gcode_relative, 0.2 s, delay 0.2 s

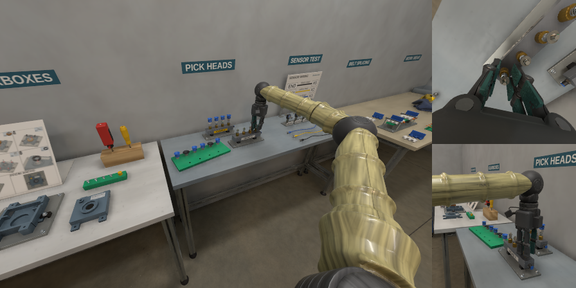R 791 -724 949, 1 0 -100, 93 37 1, 24. Camera 128 -52 1424, 73 -41 -55, -50 -87 0

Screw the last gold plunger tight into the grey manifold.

G91 G1 X0.3 Y0.1 Z0.0 A0.2 B-0.1 C21.8 S24.2
